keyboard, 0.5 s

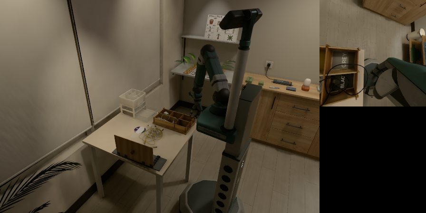R 280 1003 1551, -53 78 -33, 80 59 11, 23, tips 15 28 125, 24 66 126, 6 66 126. Base. Camera 1151, 0 51 86, 100 0 0

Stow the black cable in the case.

> d7 f12 s26 k4 e47 l20
